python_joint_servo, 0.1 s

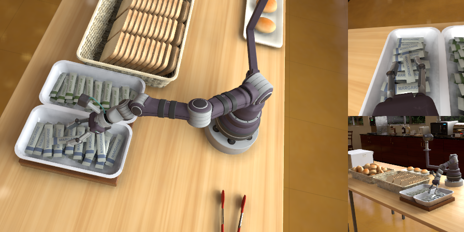R joints -48 83 -70 60 -33 -14 -124, 460 176 794, 75 27 -61, 34 -94 0, 40. Camera 228 545 1643, -3 -51 -86, -97 -18 14
arm.servo_j([-0.831, 1.443, -1.217, 1.054, -0.571, -0.248, -2.165])
arm.gripper.move(0.040)

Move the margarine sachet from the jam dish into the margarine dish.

arm.servo_j([-0.977, 1.289, -1.326, 1.356, -0.718, -0.302, -2.297])
